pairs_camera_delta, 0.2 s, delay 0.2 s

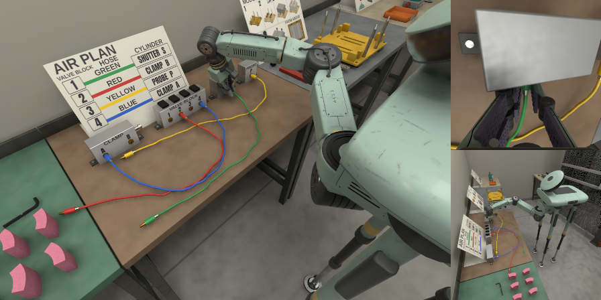R 20 -252 996, 30 44 85, 66 -74 15, 13. Base. Camera 608, -2 -67 -74

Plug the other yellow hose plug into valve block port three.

position x=+1 y=+1 z=-1 rotation rx=-0.3 ry=+0.2 rz=-0.1 grip=+11 | base forward=+0 left=+0 turn_left=+0.0
